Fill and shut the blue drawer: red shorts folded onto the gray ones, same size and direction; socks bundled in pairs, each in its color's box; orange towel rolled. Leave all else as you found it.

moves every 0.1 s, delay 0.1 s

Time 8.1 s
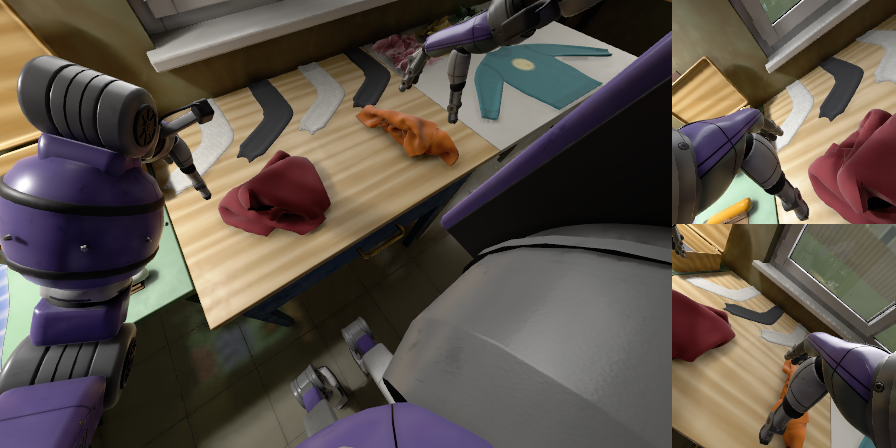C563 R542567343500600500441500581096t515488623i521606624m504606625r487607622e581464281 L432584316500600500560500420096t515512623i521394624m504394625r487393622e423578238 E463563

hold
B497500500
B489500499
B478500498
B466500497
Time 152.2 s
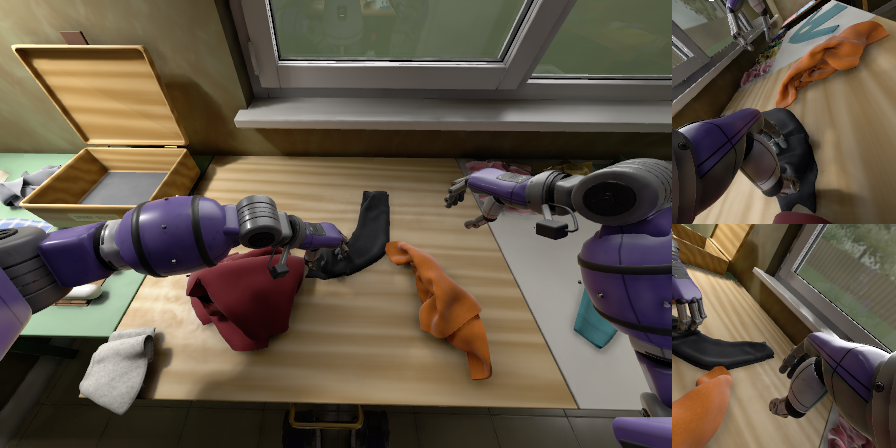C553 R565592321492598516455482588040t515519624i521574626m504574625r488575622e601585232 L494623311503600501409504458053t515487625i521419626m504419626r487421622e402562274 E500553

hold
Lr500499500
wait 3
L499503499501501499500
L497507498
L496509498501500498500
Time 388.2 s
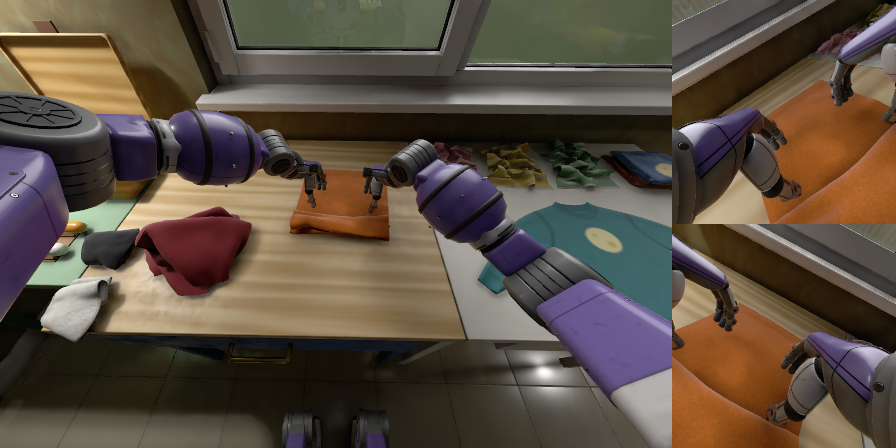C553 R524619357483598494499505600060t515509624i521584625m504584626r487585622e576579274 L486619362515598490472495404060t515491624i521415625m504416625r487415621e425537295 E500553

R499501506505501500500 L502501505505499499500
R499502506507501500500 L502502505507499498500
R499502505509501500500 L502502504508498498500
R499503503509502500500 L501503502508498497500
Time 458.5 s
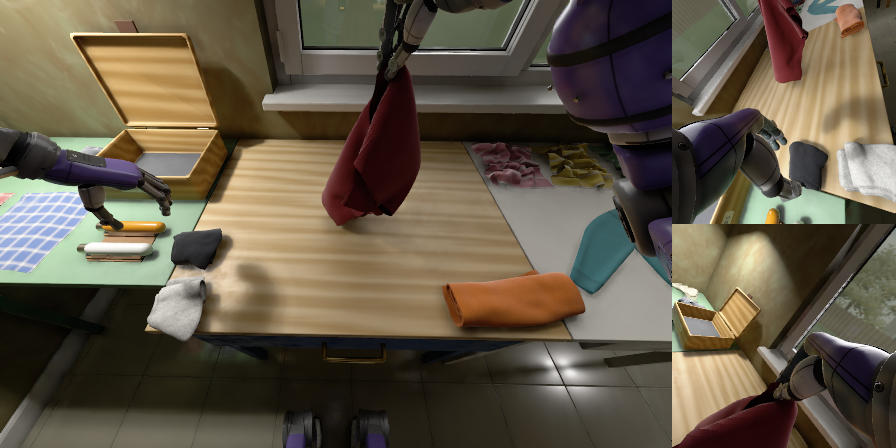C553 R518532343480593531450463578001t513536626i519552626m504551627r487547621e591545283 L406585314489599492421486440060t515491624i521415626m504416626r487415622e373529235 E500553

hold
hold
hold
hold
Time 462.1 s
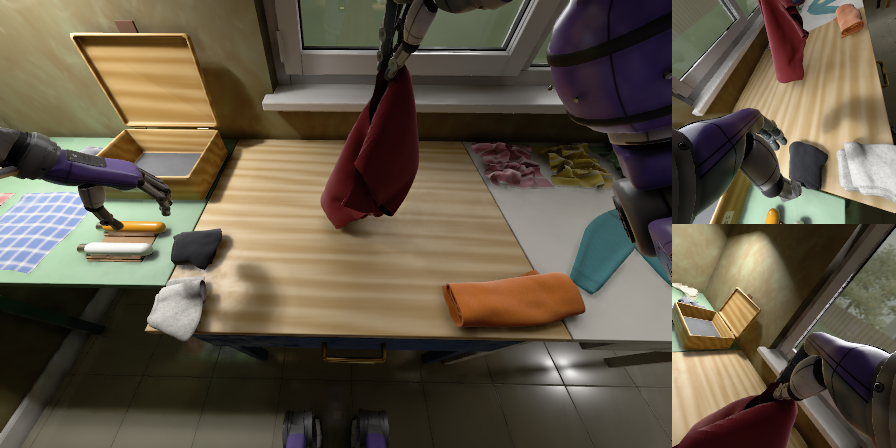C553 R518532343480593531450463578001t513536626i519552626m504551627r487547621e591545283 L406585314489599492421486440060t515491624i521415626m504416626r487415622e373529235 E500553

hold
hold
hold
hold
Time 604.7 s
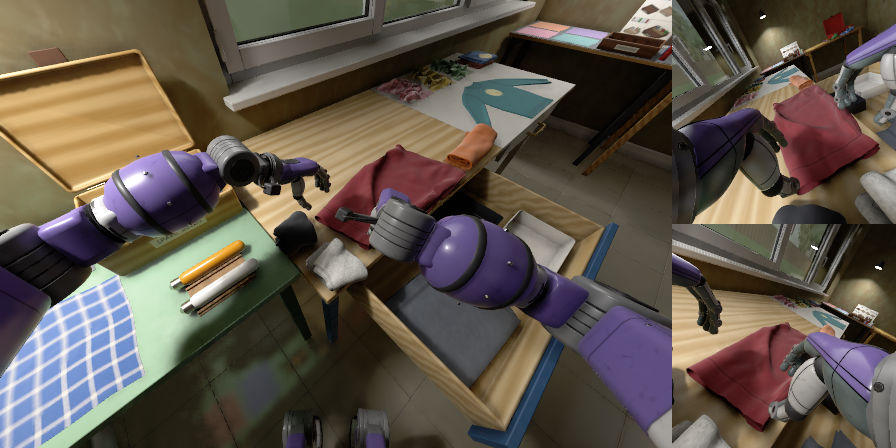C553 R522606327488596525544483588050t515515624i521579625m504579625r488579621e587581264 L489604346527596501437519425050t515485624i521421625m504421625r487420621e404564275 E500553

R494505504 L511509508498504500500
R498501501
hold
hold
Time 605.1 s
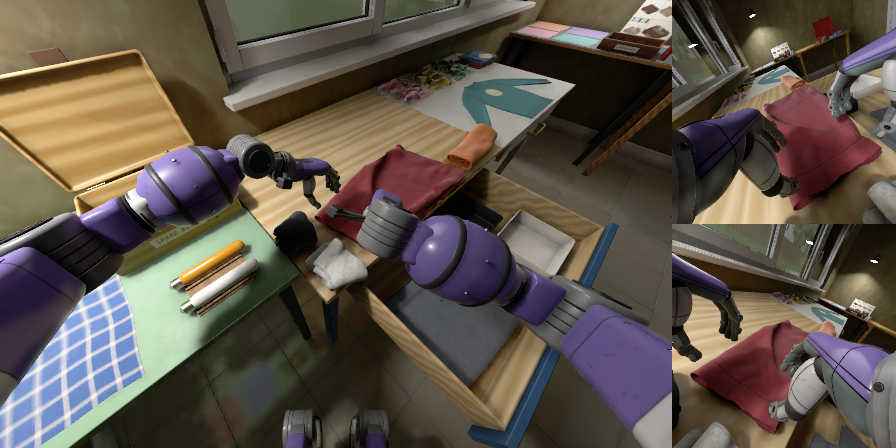C553 R519608329486596526547483587050t514515624i521579625m504579625r488580621e582583265 L493607349527596497433517428050t515485624i521421625m504421625r487420621e412565280 E500553

hold
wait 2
L499501500
hold
hold
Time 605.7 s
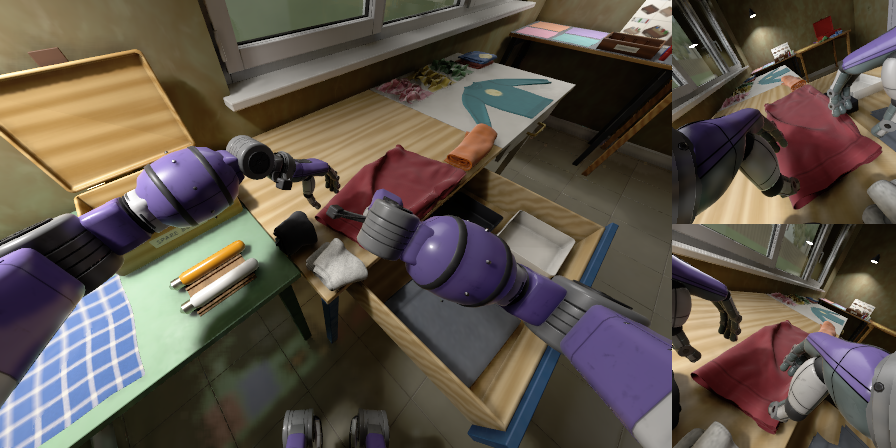C553 R520608329486596526547483587050t514515624i521579625m504579625r488580621e582583265 L493608349527596497433517428050t515485624i521421625m504421625r487420621e412565280 E500553

hold
R500507500e502499499 L500507500
R499515499e502501497 L500515499
R499522499 L499522498
R499526499 L499526499
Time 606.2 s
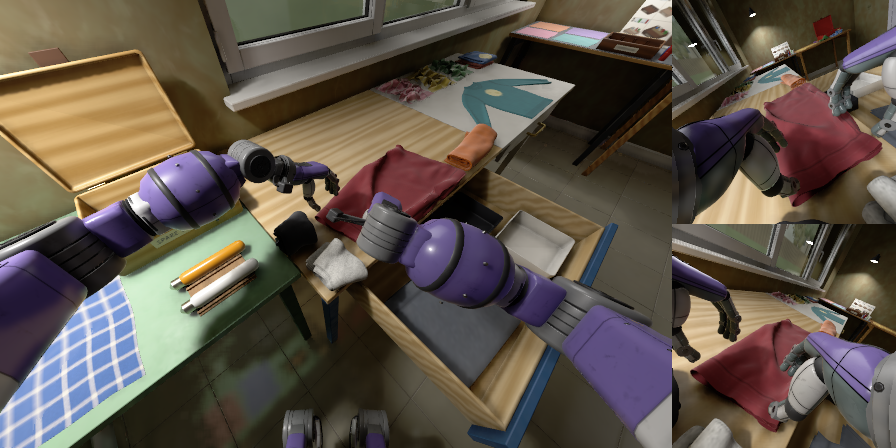C553 R519611329486596526547483587050t514515624i521579625m504579625r488580621e583584265 L493611349527596497433517428050t515485624i521421625m504421625r487420621e412566279 E500553

R498527499 L499527499
R498526498 L499527498
R499521498 L499522499
R500515499 L499515499
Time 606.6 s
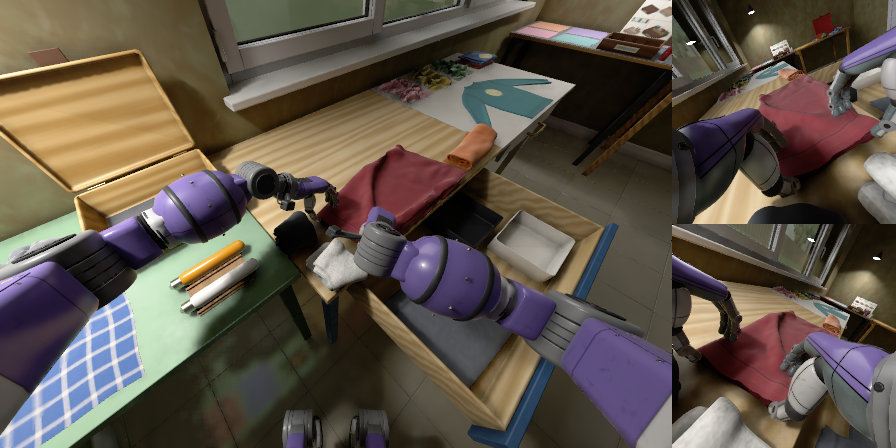C553 R519622328486596526547483587050t514515624i521579625m504579625r488580621e582587261 L492622348527596497433517428050t515485624i521421625m504421625r487420621e414571277 E500553

R500508500 L500508500
hold
R499501500
hold
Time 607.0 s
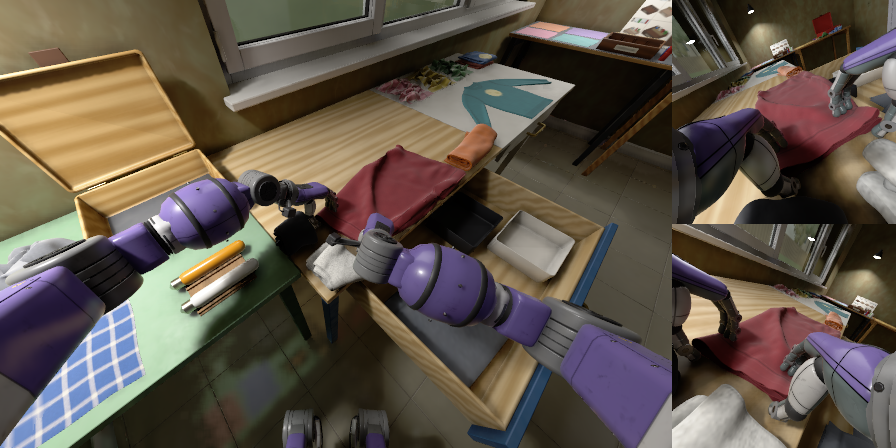C553 R519626328486596526547483587049t514515624i521579625m504579625r488580621e581588260 L492626348527596497433517428050t515486624i521421625m504421625r487420621e415573277 E500553

R500501500 L500502499
Rt501499501e502498502
Lt500501501
hold
Rt501505500i500495500m500495500r500495500 Lt500495500i500505500m500505500r500505500
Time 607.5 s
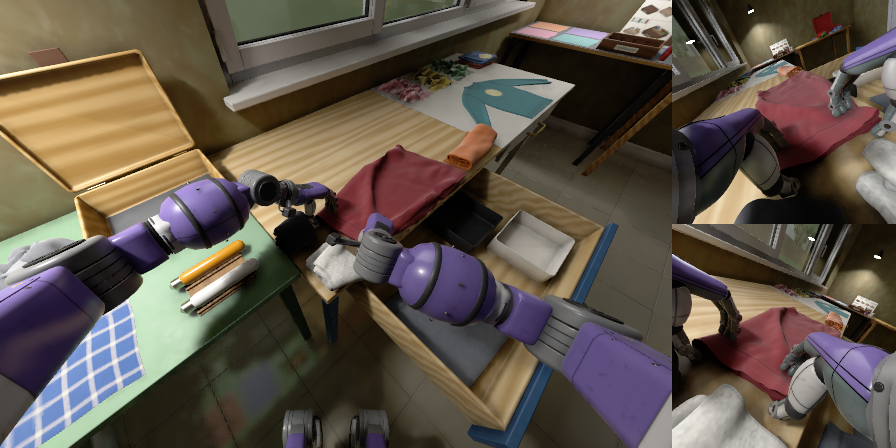C553 R519626328486596526547483587049t515515624i521579625m504579625r488580621e582588260 L492626348527596498433517428050t515485624i521421625m504421625r487420621e415573277 E500553

L500503500
Ri500495500m500495500r500495500 Li500505500m500505500r500505500
Rt500504500i500496500m500495500r500495500 Lt500496500i500505500m500505500r500505500
Rt500504500i500496500m500495500r500495500 Lt500496500i500504500m500505500r500505500
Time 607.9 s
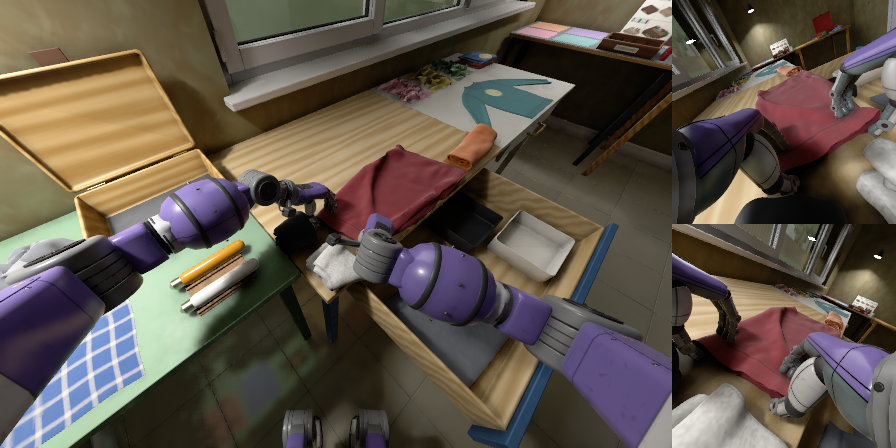C553 R519626328486596526547484587039t515519624i521574625m504574625r488575621e582588260 L492626348527596497433517428041t515482624i521426625m504426625r487426621e415573277 E500553

Rt500504500i500496500m500495500r500495500 Li500504500m500505500r500504500
Rt500504500i500496500m500495500r500495500 Lt499496500i500504500m500505500r500504500
Rt500505500i500496500m500495500r500495500 Lt499496500i500504500m500505500r500504500
Ri500496500m500495500r500495500 Lt499495500i500504500m500505500r500504500
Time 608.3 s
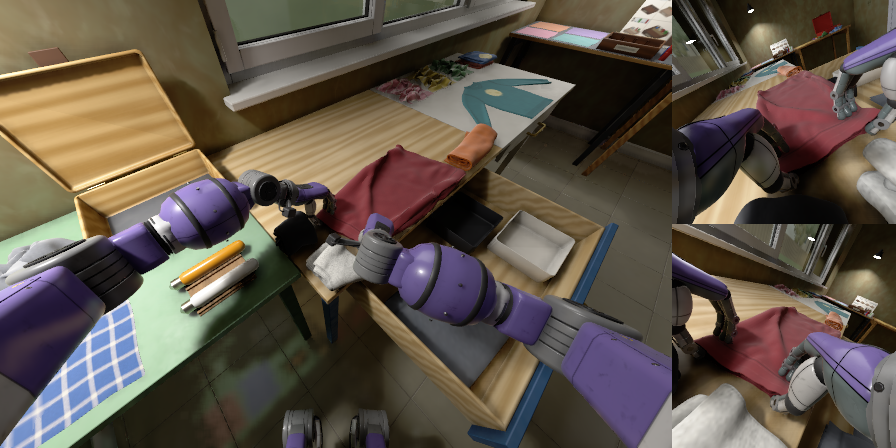C553 R519626328486596526547483587029t516524625i521569625m504568625r488570622e582588260 L492626348527596497433517428032t516479624i521432625m504431626r487431621e415573277 E500553

Rt499505500i500496501m500495500r500494500 Lt500495500i500504500m500506500r500504500
Rt499505500i500496501m500494500r500494500 Lt500495500i500504500m500506500r500504500
Rt500505500i500495500m500494500r500494500 Lt500495500i500505500m500506499r500504500
Rt500505499i500493499m500494499r500493499 Lt500495500i501505500m500507499r500504500
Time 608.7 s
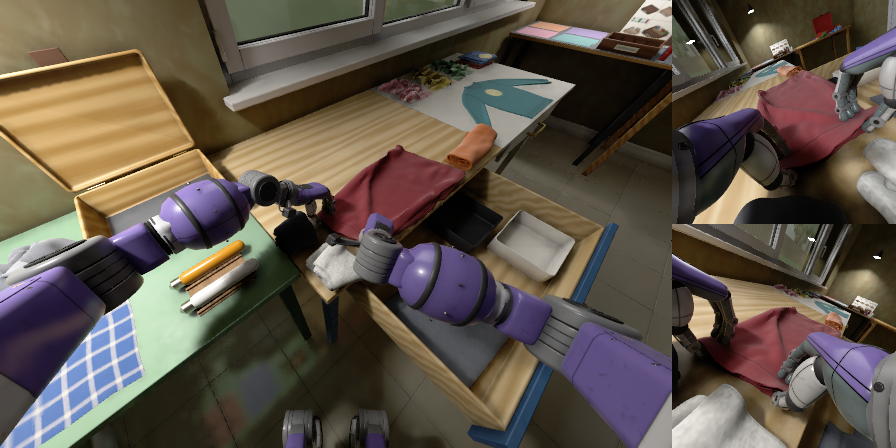C553 R519626328486596526547483587019t515529625i521564626m504563626r487564622e582588260 L492626348527596498433517428022t515474625i520437625m504437626r487437621e415573277 E500553

R500501500t500506499i500493499m500493499r500493499 Lt500495500i501505500r500505500
Ri500495500m500493499r500493499 Lt499494500i500505500m500506500r500505500
Rt500504500i500496500m500494499r500494500 Lt499494500i500505500m501506500r500505500
Rt500505500i500495500m500493499r500494500 L499502499500500501500t499494500i500505500m501504499r500505500
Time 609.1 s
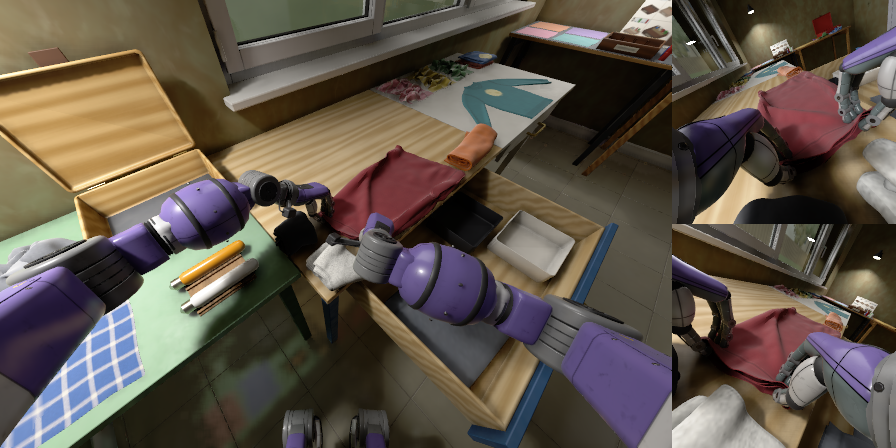C553 R519626328486596526547483587009t515533624i521556625m504558626r487558622e582588260 L492626348527596498433518428011t515468625i521443626m503441626r487442622e415573277 E500553

Rt500505500i500495500r500493499 L499502499t500493500i500506500m500501499r500505500
Rt500507499i500494499m500493499r501492499 Lt500493499i500506499r500505500
Rt500508499i500494499m500499499r501493499 Lt499492499i500507498r500505500
Rt500508498i500496499m500497499r501494499 Lt500492497i499506498m500504498r500505500
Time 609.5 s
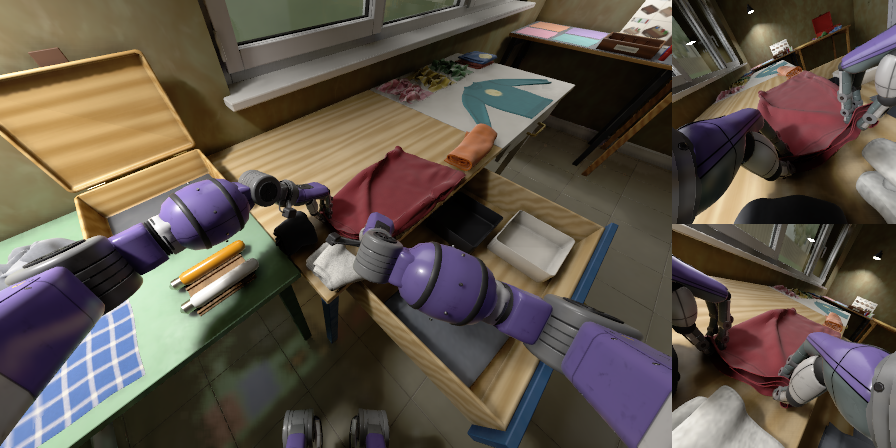C553 R519626328486596526547483587004t515534625i521552626m504554626r487553623e582588260 L492626348527596498433517428005t516464626i522447626m504441626r487448622e415573277 E500553

Rt501517494i499491496m500494497r501496498 Lt501483494i498510496m501507497
Rt502526490i498486494m501491496r501494497 Lt502475490i498515494m501509497r501504499
Rt502527489i498485494m501491496 Lt502474489i498516493
Rr500496498 L499503500
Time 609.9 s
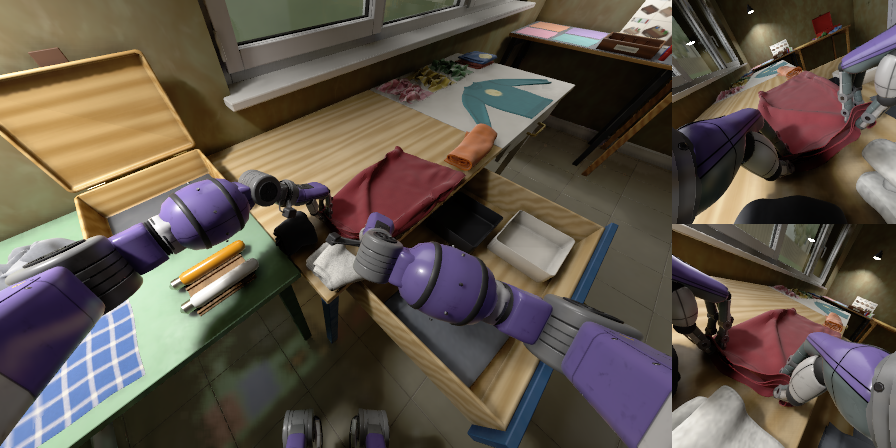C553 R519626328486596526547483587001t515536625i519552626m504553626r488550622e582588260 L492626348527596498433517428002t515462625i521447626m504443626r487451622e415573277 E500553

Lm500508496
R501504500
L499504501
hold
R501505500 Lm501507497
hold
L499505501
R501505500
hold
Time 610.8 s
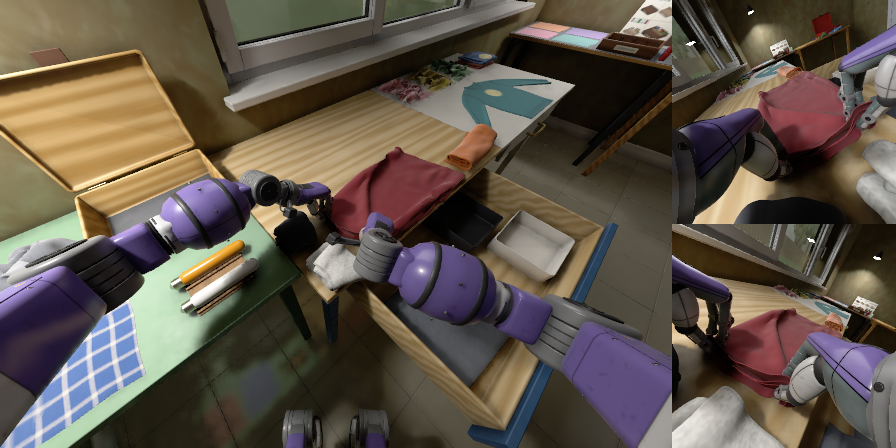C553 R519626329486595526547483587001t514536625i517551626m504552626r487549621e582588261 L493626349527596498433518428002t513462625i517447626m504444625r488452622e415573277 E500553

R501506500
L499505501
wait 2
R502504500 L499504501
R502497501501501499500 L499496500500500499500
R502488501502501499500 L499487500501499498500
R501481501502501499500i502484493 L500480501502499498500e491492500
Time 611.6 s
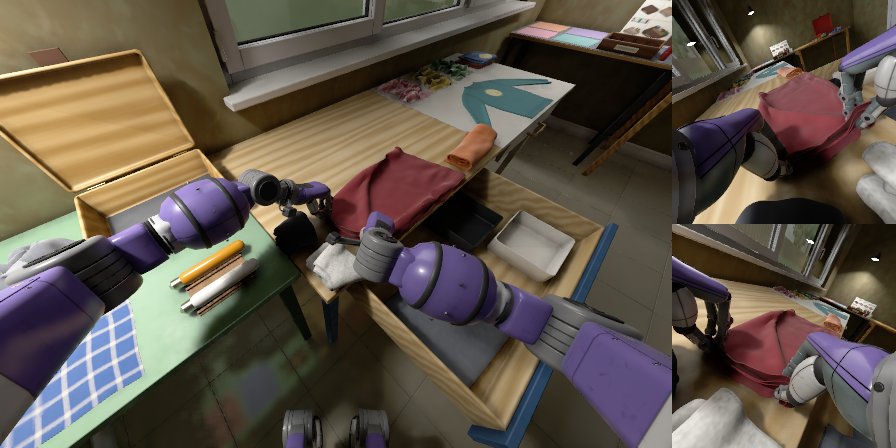C553 R519624328487595527547482586000t514536625i517552626m504552626r487548621e582587260 L492625348528596498433518428001t513462625i517447626m504445625r488452622e415573277 E500553

R501479500502501499500 L500478501503499498500e491490501
R501478500503501499500 L499478500
R501480501503501498500 L500481499502500498500
R500487501i496486494 L500487500
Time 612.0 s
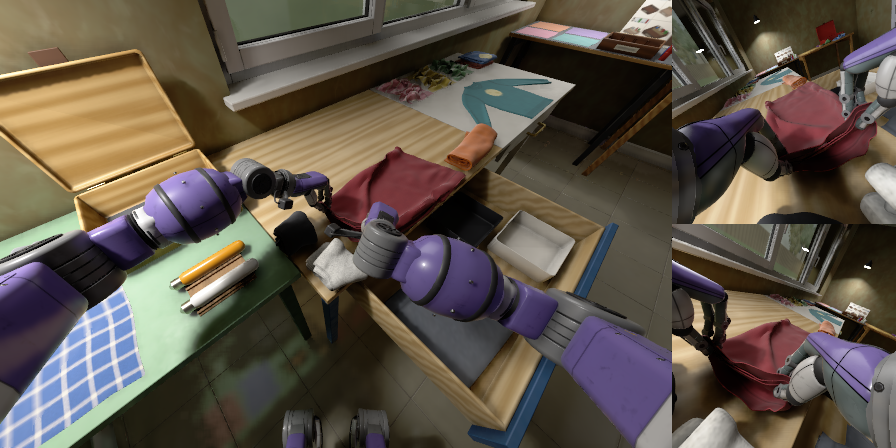C553 R520615329489594531548477585000t516537625i524550626m504552626r488547620e582586262 L493615348531595502435522428001t513462625i517447626m504445625r488453622e411569277 E500553

hold
hold
Rm500492496
Rt502526490
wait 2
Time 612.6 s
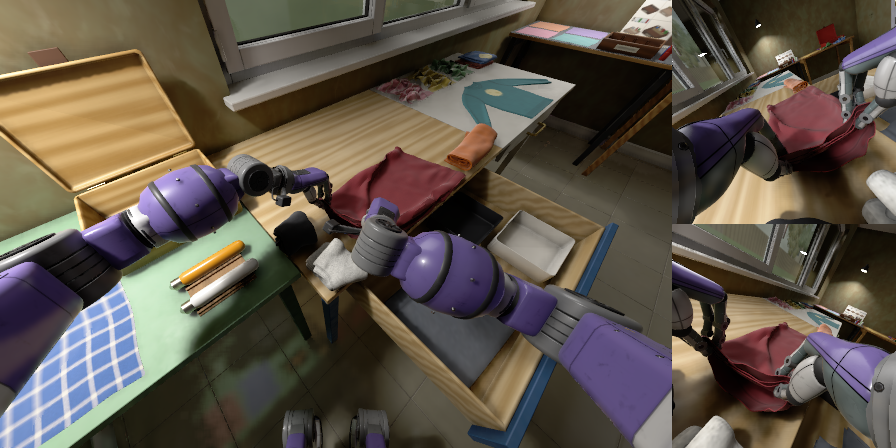C553 R519613329490594532548476584000t515538625i527549625m503552626r488547620e581586263 L493613348531595503435524428001t513462625i517447626m504445625r488453622e410569276 E500553

Rm501491496
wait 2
R501492501t503526489m502491496e503495504 L501492502
R503483503501500500500e504492507 L503483504500499499500
R505475506 L505474506501499499500
R506471507501499499500 L505471506501499499500
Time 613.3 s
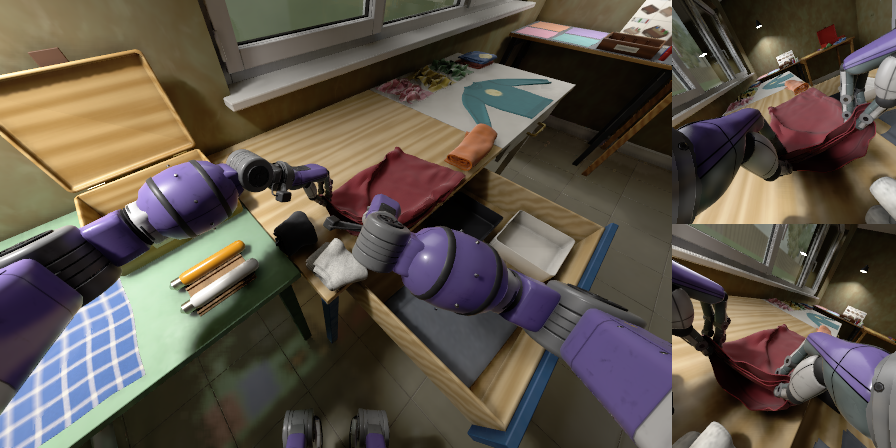C553 R520610330490594533548476584000t515538625i527549625m503551626r488547620e582584264 L493610349532595503435524428001t513462625i517447626m504445625r488453622e410567277 E500553

R506467508 L505467508501499499500
R506469508501500499500 L505469507501499499500
R506468509502500499500e503486512 L506468508502499499500
R506468508e504485512 L505469508501498499500
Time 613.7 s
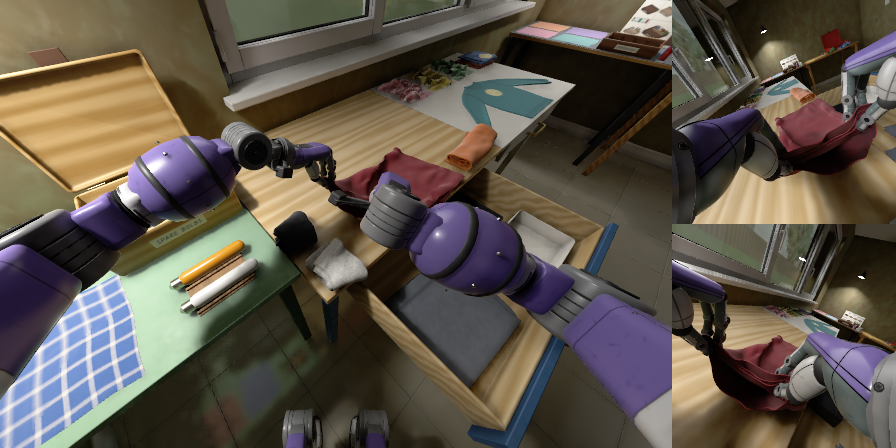C553 R523596333491594534547474584000t515538625i527549625m504551626r488547620e583580269 L496596352533594505437527427001t513462625i517447626m504445625r488453622e411563280 E500553

R506468509502499500500e503485512 L505468508501498499500
R506469509 L505468508502499499500
R506469509501500499500 L505469508502499499500
R506467509502499499500 L505468508501499498500
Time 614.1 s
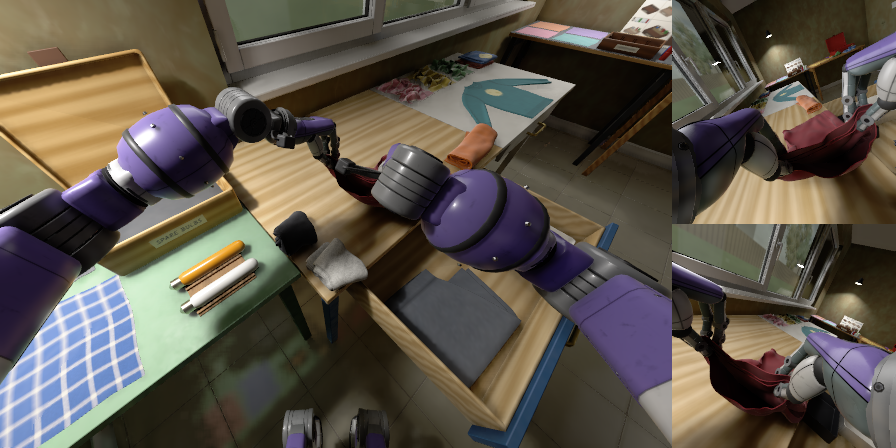C553 R525583337491593536546472584000t515538625i527549625m504551626r488547620e584573274 L498583356535593508439529426001t513462624i517447626m504445625r488453622e413558284 E500553

R506468510502499499500 L505469508501498498500
R507469510502499499500 L506468509502497499500
R507470510502498499500e503483509 L506470509502497499500e506484508
R507469511503498499500e504481508 L506470510502498498500
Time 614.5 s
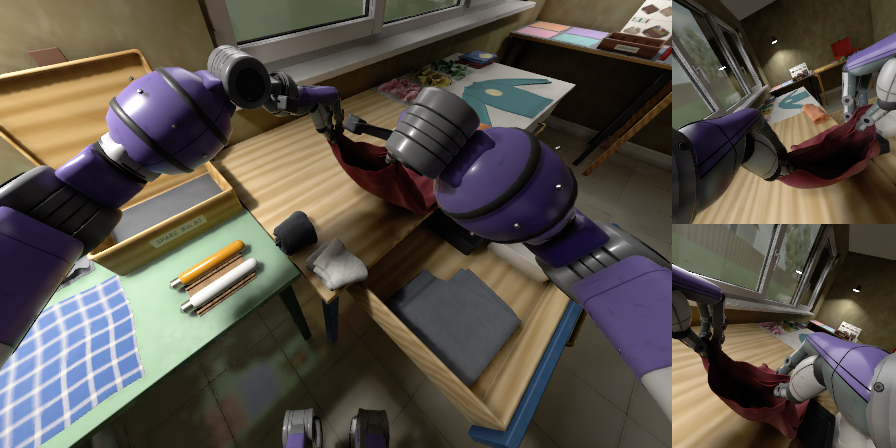C553 R528569341492592539545469584000t515538625i527549625m504551626r488546620e584567278 L501569360536592511442532425001t513462624i517447626m504444626r488453622e416553288 E500553

R507468512503499499500e502482508 L506469510502498498500
R507469512503499499500e501483508 L505469509502497499500
R506470511502498499500 L505469509502497499500
R506469511502498499500 L505470509502497498500
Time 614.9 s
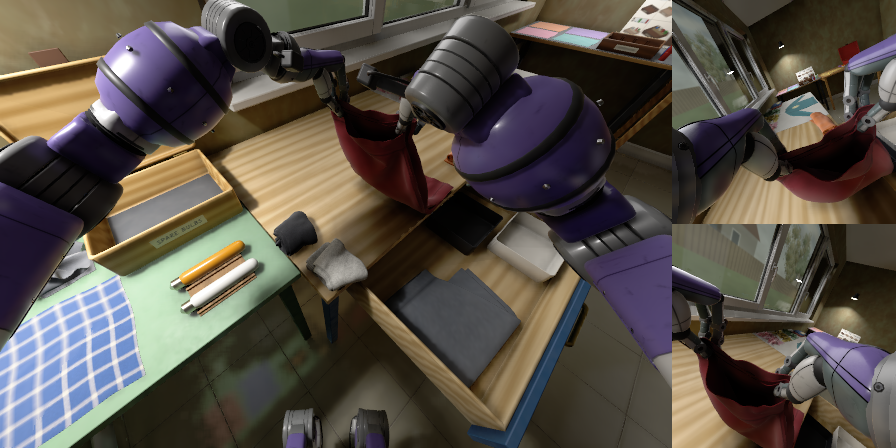C553 R531556347492590542542465583000t515538625i527549625m504551626r488546620e585560282 L503556364538591515445535424001t513462624i517447626m504444626r488453622e419546291 E500553

R506469511503499500500 L504470508503497498500
R506468510503499500500 L504469508503497498500
R505469509503498499500 L503468507502497499500
R505469509503498499500 L503469506502497499500
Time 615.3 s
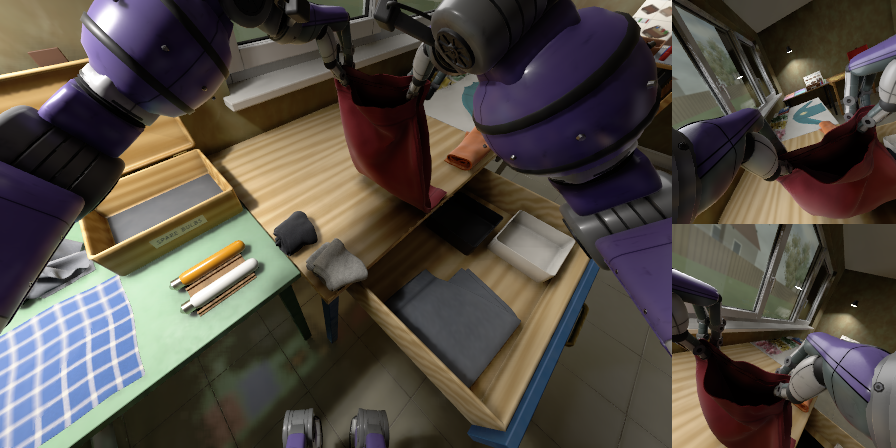C553 R534542351492589545540462583000t515538625i527549625m504551626r488546620e584553285 L505542368540590520450539423001t513462624i517447626m504444626r488453622e423540294 E500553

R505469509503498499500e501481505 L503469505503496498500
R504468509503497499500 L502468505503496498500
R504468508503497499500 L502467505503496498500
R504467507504497499500 L502468505503496498500
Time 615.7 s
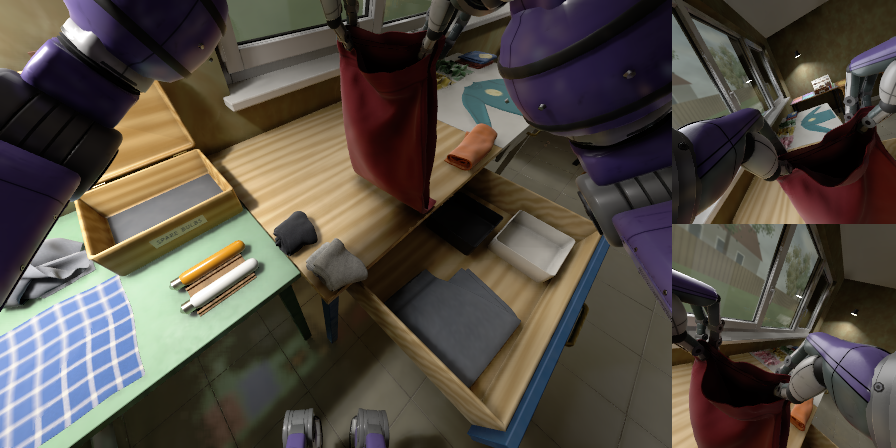C553 R536528356492587548536458583000t515538625i527549625m504551626r488546620e584545288 L507529371541588524454543422001t513462624i517447626m504444626r488453622e427533296 E500553

R504468507504498499500 L502469504503496498500e506480502
R503469507503498499500i493486494 L501469504503496498500
R502474506503498500500 L501474502503497499500
R502481504502498500500 L500481501502497499500
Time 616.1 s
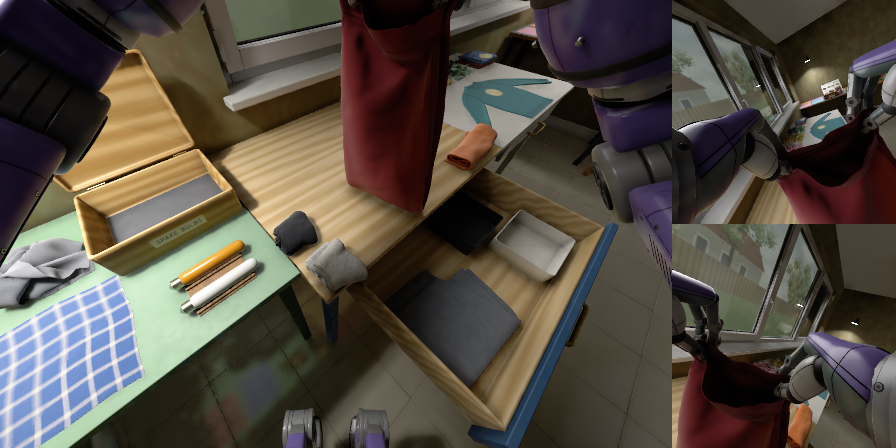C553 R537515359492585552533453582000t515539625i526550626m504551626r488546620e583538290 L507515373542586530460547421001t513462624i517446626m504444626r488453622e430525297 E500553

R501491502t503526489 L500491501
R500496500501500500500
hold
hold
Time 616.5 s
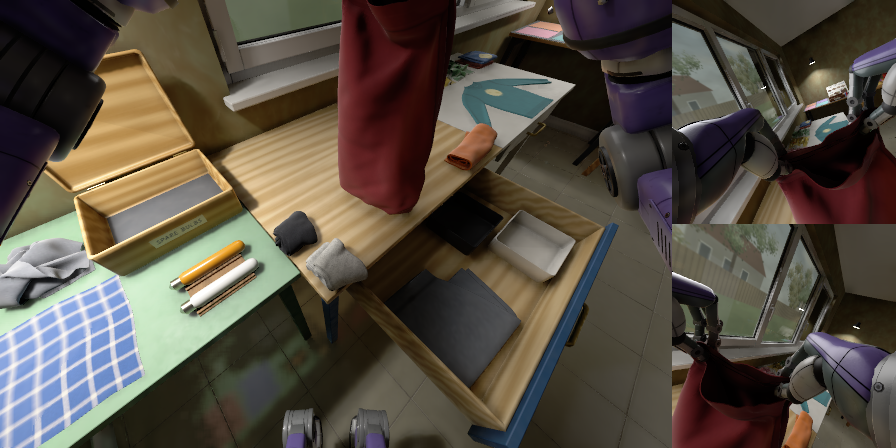C553 R538509360491584553531452582000t514538625i524550626m503551626r488546620e582535290 L508510373542585533463549421001t513462624i517446626m504444626r488453622e431522297 E500553

hold
hold
hold
hold
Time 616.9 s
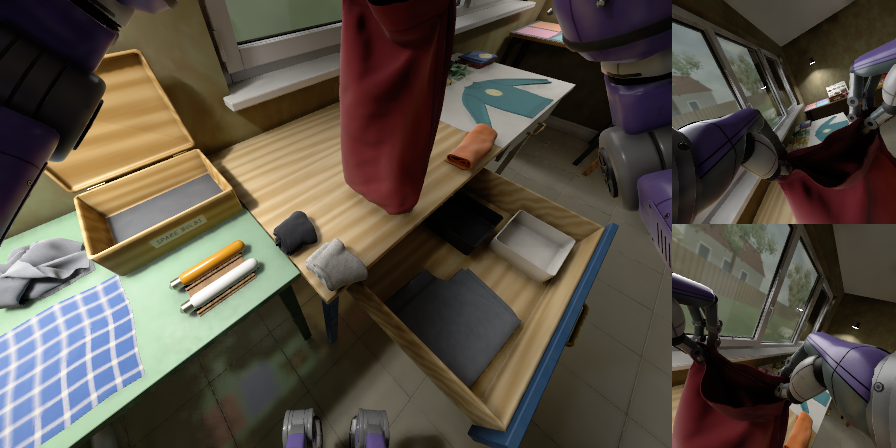C553 R538509360491584553532452582000t514538625i524550626m503551626r488546620e582535290 L508510373542585533463549421001t513462624i517446626m504444626r488453622e431522297 E500553

hold
hold
hold
hold
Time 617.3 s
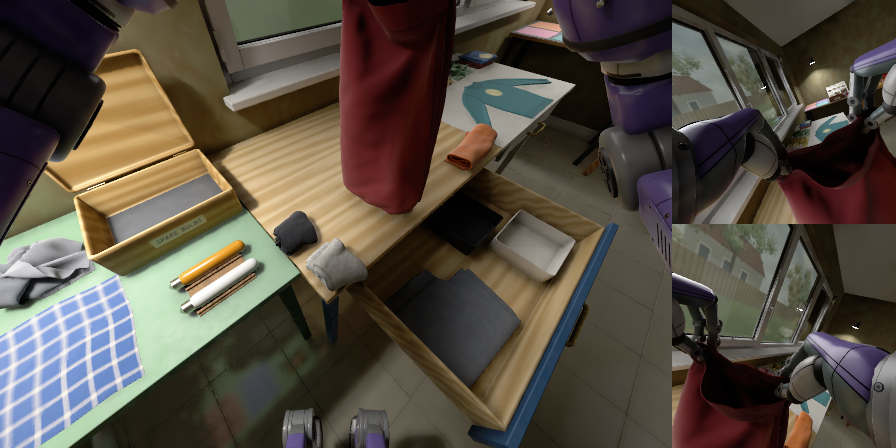C553 R538509360491584553532452582000t514538625i524550626m503551626r488546620e582535290 L508510373542585533463549421001t513462624i517446626m504444626r488453622e431522297 E500553

hold
hold
hold
hold
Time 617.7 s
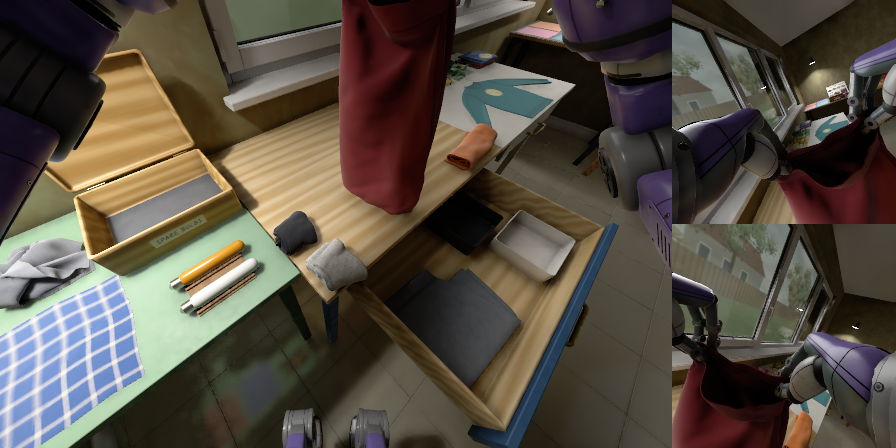C553 R538509360491584553532452582000t514538625i524550626m503551626r488546620e582535290 L508510373542585533463549421001t513462624i517446626m504444626r488453622e431522297 E500553

hold
hold
hold
hold
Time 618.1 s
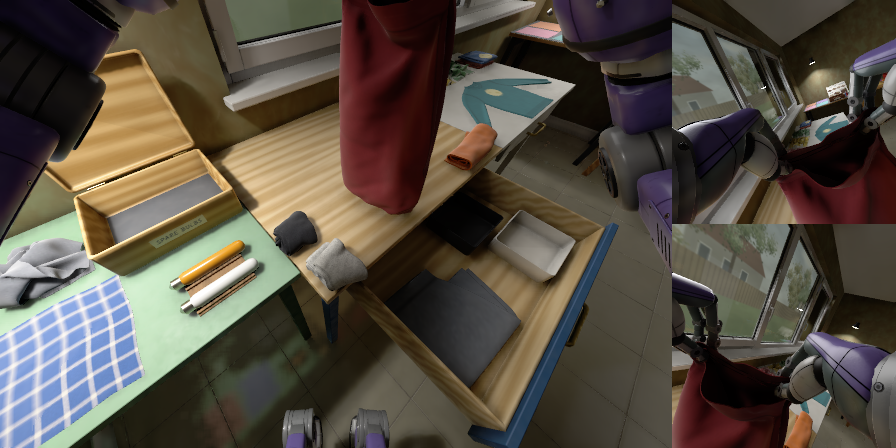C553 R538509360491584553532452582000t514538625i524550626m503551626r488546620e582535290 L508510373542585533463549421001t513462624i517446626m504444626r488453622e431522297 E500553

hold
hold
hold
hold
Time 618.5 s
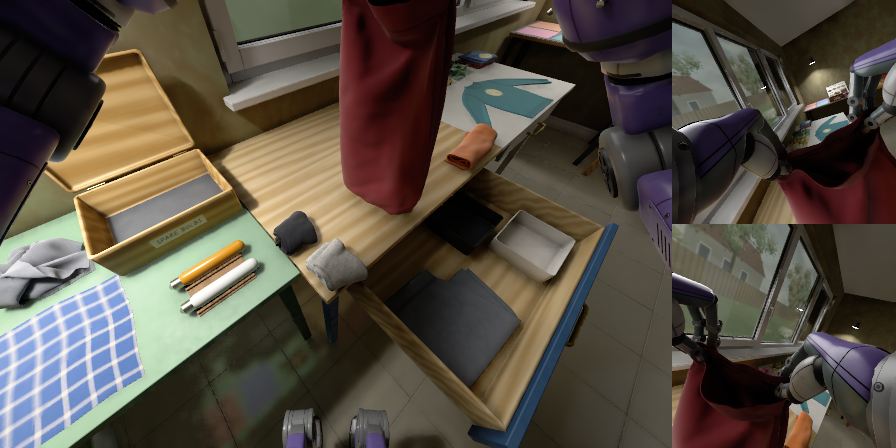C553 R538509360491584553532452582000t514538625i524550626m503551626r488546620e582535290 L508510373542585533463549421001t513462624i517446626m504444626r488453622e431522297 E500553

hold
hold
hold
hold
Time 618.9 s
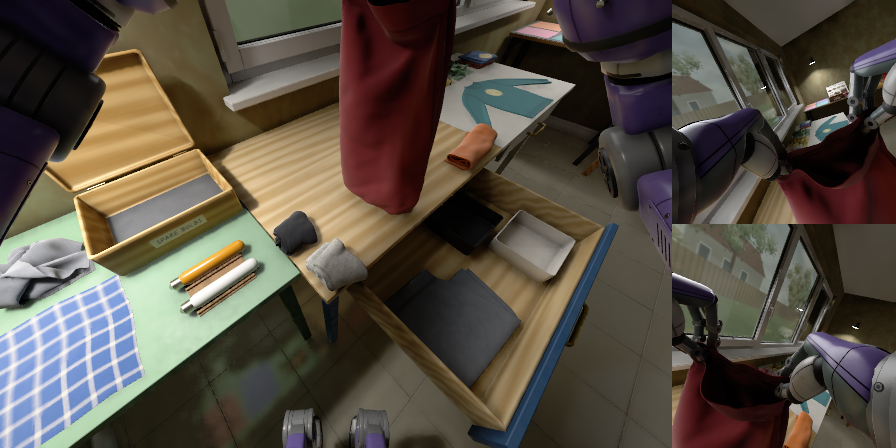C553 R538509360491584553532452582000t514538625i524550626m503551626r488546620e582535290 L508510373542585533463549421001t513462624i517446626m504444626r488453622e431522297 E500553

hold
hold
hold
hold
hold
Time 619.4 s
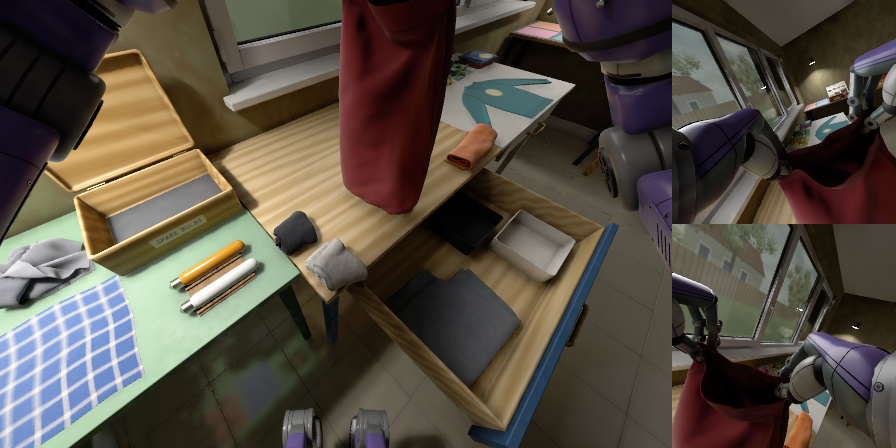C553 R538509360491584553532452582000t514538625i524550626m503551626r488546620e582535290 L508510373542585533463549421001t513462624i517446626m504444626r488453622e431522297 E500553

hold
hold
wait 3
R500500500501500502500 L500497499501500502500
R501501500501500504500 L501495499502500504500
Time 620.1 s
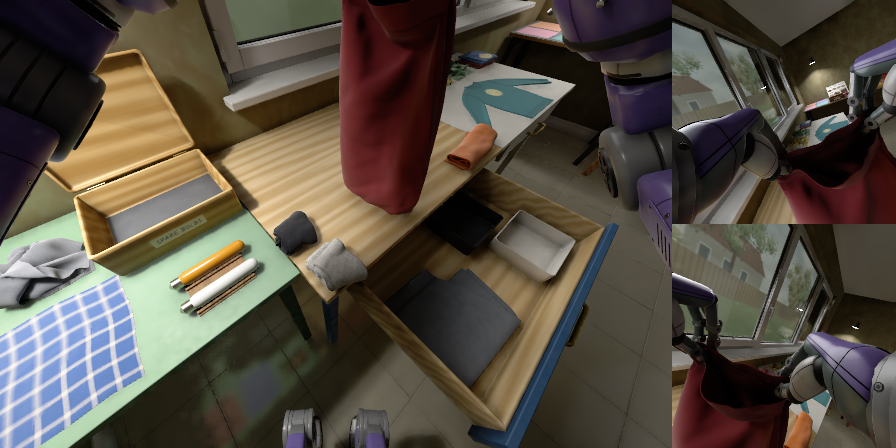C553 R538509360490584554532452582000t514538625i524550626m503551626r488546620e582535290 L507510373541585533463549421001t513462624i517446626m504444626r488453622e431522297 E500553

R502502499501500505500 L501493499504500505500
R501502499502500507500 L501492499505500506500
R501502500502500508500 L501492499504500507500
R501502500501500508500e506506496 L501492499504500508500
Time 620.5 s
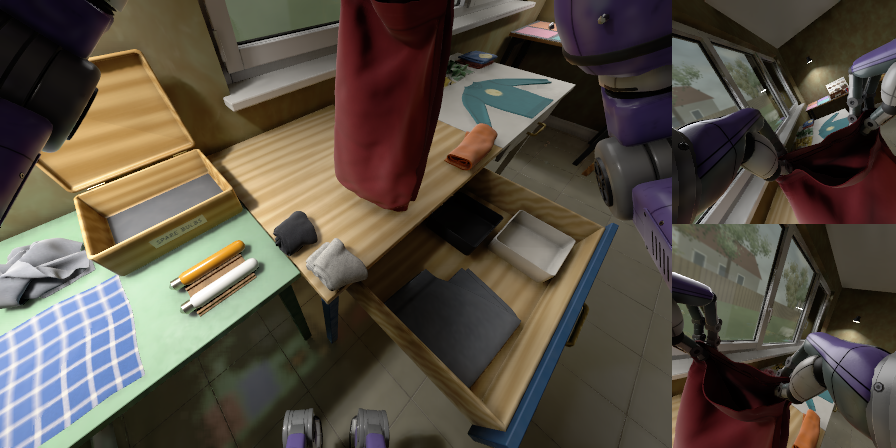C553 R538510360483581556536453580000t514538625i524550626m503551626r488546620e583538290 L508507373535586538459550424001t513462624i517446626m504444626r488453622e432519297 E500553

R501503499501500507500 L501491499505500508500
R501502499502500507500 L501492499505500507500
R501502500502500506500 L500494499503500505500
R501502500501500504500 L500495500502500504500
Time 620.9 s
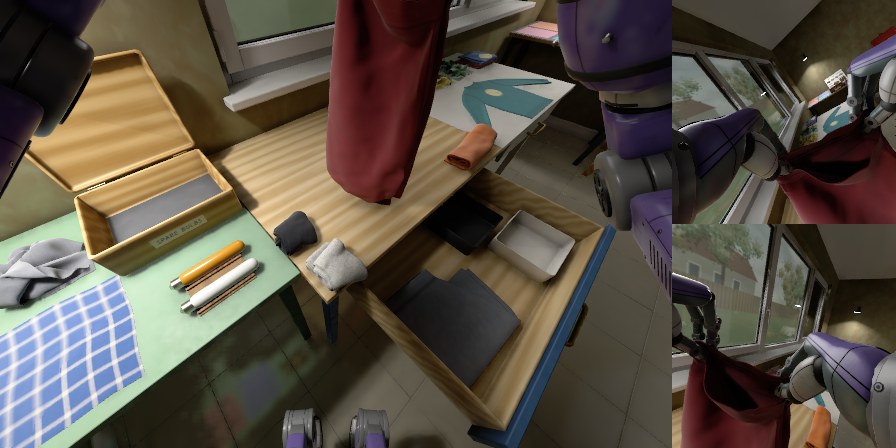C553 R538511360474578557541455579000t514538625i524550626m503551626r488546620e585541288 L508504373525587543453550427001t513462624i517446626m504444626r488453622e434516297 E500553

hold
hold
R500500500500500500500
hold
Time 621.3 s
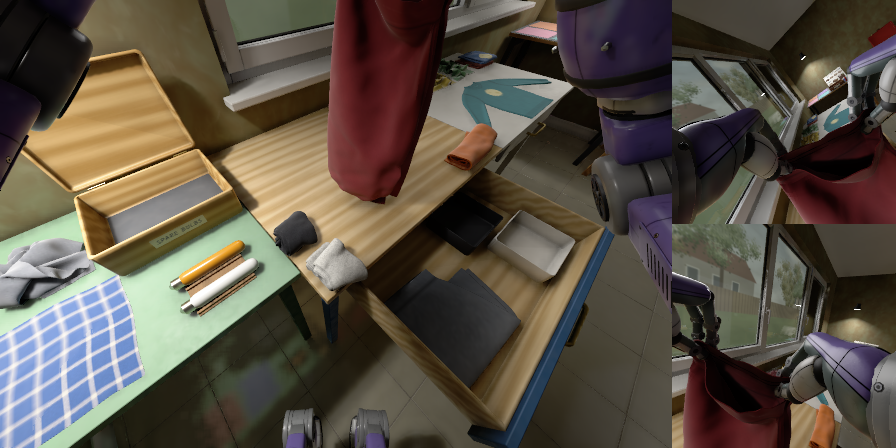C553 R538512360472576558542456579000t514538625i524550626m503551626r488546620e585543288 L508503373523587544452550428001t513462624i517446626m504444626r488453622e435514297 E500553

hold
hold
hold
hold
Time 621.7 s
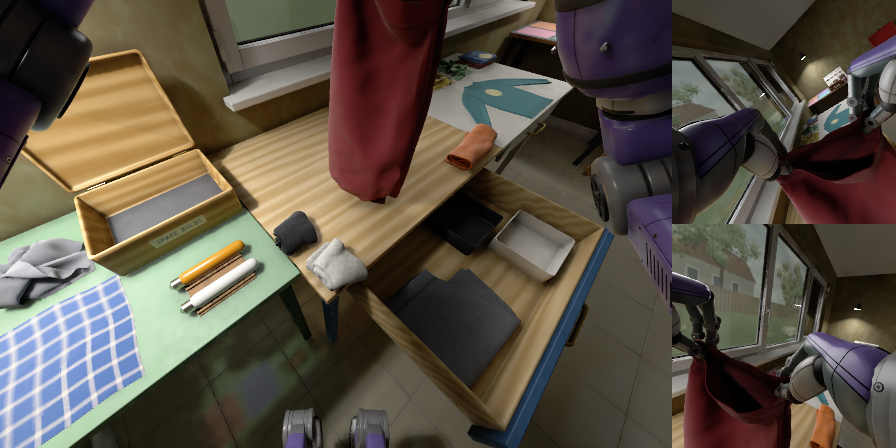C553 R538512361472576558542456579000t514538625i524550626m503551626r488546620e585543288 L508503373523587544452550428001t513462624i517446626m504444626r488453622e435514297 E500553

hold
hold
hold
hold
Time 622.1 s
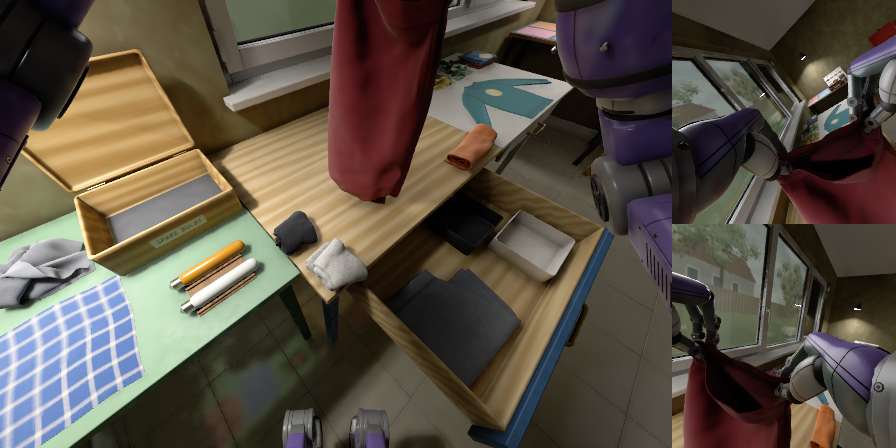C553 R538512361472576558542456579000t514538625i524550626m503551626r488546620e585543288 L508503373523587544452550428001t513462624i517446626m504444626r488453622e435514297 E500553

hold
hold
hold
hold
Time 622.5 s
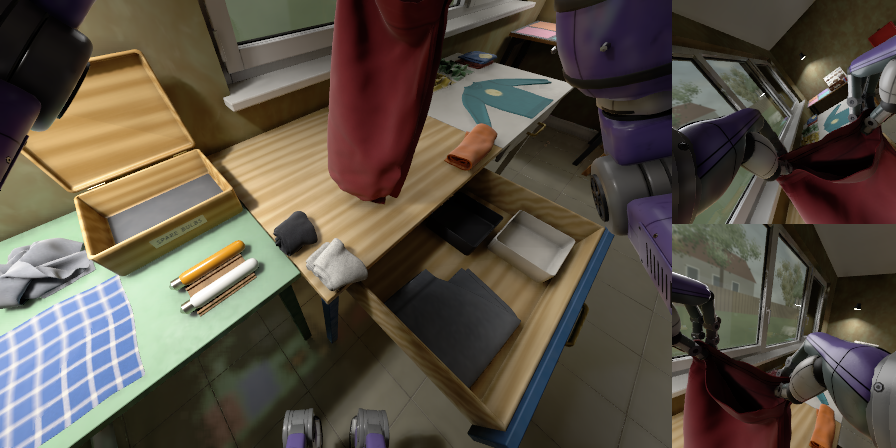C553 R538512361472576558542456579000t514538625i524550626m503551626r488546620e585543288 L508503373523587544452550428001t513462624i517446626m504444626r488453622e435514297 E500553

hold
hold
hold
hold
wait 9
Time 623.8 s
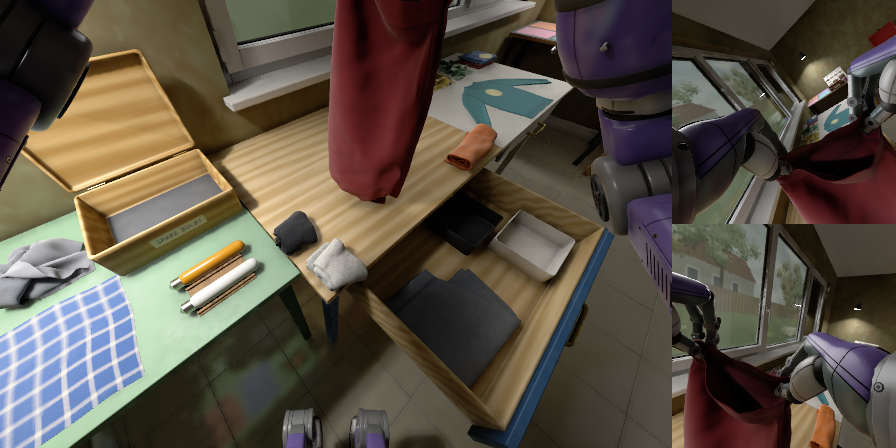C553 R538512361472576558542456579000t514538625i524550626m503551626r488546620e585543288 L508503373523587544452550428001t513462624i517446626m504444626r488453622e435514297 E500553

hold
hold
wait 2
B499499500
B497496500
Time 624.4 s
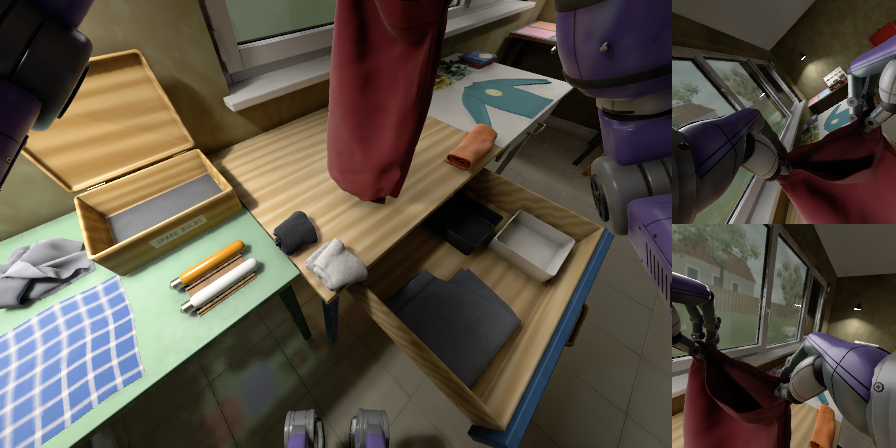C553 R538512361472576558542456579000t514538625i524550626m503551626r488546620e585543288 L508503373523587544452550428001t513462624i517446626m504444626r488453622e435514297 E500553

B494491500
L501498499 B489484500
R503499498 B485478500
B481473500
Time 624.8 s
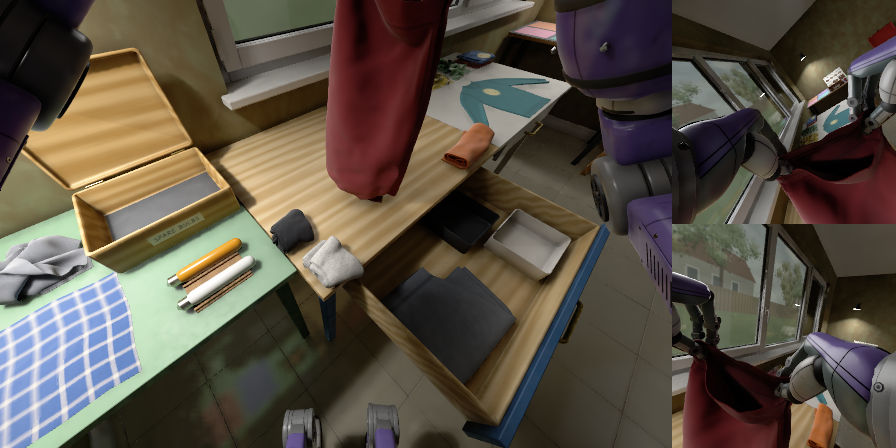C553 R538512361472577558542456579000t514538625i524550626m503551626r488546620e585543287 L508503373523587544452550428001t513462624i517446626m504444626r488453622e435514296 E500553

B479470500
B477467500
B476465501
B476465500
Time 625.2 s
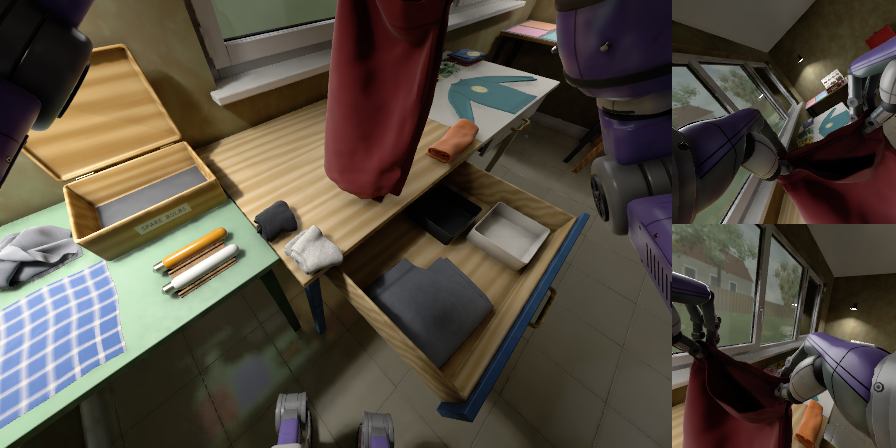C553 R538512360472576558542456579000t514538625i524550626m503551626r488546620e585543288 L508503373523587544452550428001t513462624i517446626m504444626r488453622e435514296 E500553

B477466500
B479469500
B481473500
B484477500
